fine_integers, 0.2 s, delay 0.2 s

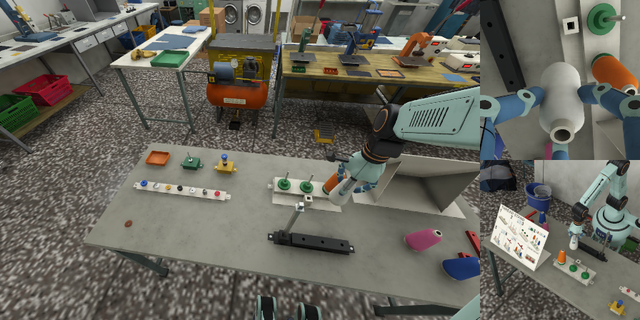R 404 -69 999, 1 -1 -100, 77 -64 1, 39, tips 0 -26 146, 25 14 146, -24 14 146. Base. Camera 51 222 1483, 65 10 -76, 15 -99 0
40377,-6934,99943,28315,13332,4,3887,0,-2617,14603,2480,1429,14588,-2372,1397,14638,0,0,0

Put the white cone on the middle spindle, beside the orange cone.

47487,-1445,102492,28360,13366,87,2427,0,-1651,14227,1207,742,14027,-987,605,14047,0,-18,1
